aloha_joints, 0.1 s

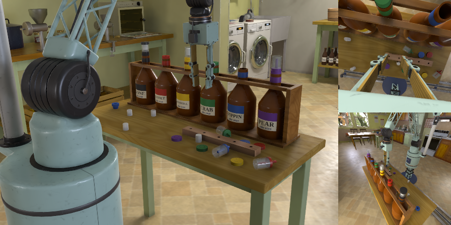R joints -11 31 110 0 36 9, 741 132 234, 6 1 -100, 3 -100 0, 52. Torso joints 148. Camera -404 -779 586, 68 66 -32, 69 -73 -3
[-0.185, 0.541, 1.919, -0.007, 0.626, 0.157, 0.29, 0.148]

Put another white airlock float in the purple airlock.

[-0.178, 0.553, 2.025, -0.028, 0.510, 0.194, 0.22, 0.148]
